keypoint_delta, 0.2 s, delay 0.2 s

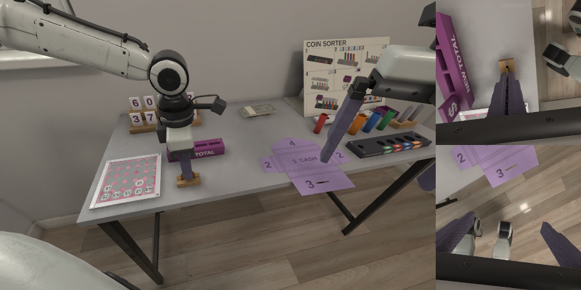R 253 208 190, 0 100 0, 91 0 -41, 128. L -81 355 299, 0 100 0, 21 0 -98, 2. Base. Camera 394, 0 65 76, 100 0 0

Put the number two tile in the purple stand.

R500500500 L500505500505500478495500523 B500500500
